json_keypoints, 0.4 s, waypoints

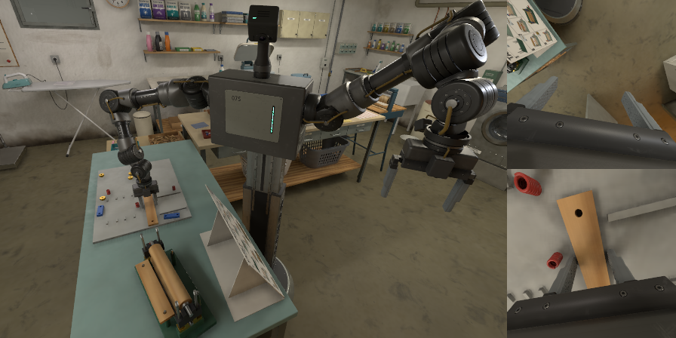R 205 -504 846, 0 0 -100, -72 69 0, 54. L 427 485 1357, 0 0 -100, 0 100 0, 110. Base. Camera 946 292 1668, -81 -28 -52, -35 94 5
{"right": {"points": [205.1, -503.3, 966.2, 231.7, -529.0, 846.3, 178.6, -478.0, 846.1]}, "left": {"points": [426.5, 485.3, 1477.2, 426.5, 550.3, 1357.2, 426.5, 420.3, 1357.2]}, "base": [0.0, 0.0, 0.000]}

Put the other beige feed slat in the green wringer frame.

{"right": {"points": [205.4, -503.2, 966.5, 223.3, -520.4, 846.6, 187.3, -486.4, 846.5]}, "left": {"points": [427.4, 486.3, 1477.2, 427.4, 551.3, 1357.2, 427.4, 421.3, 1357.3]}}
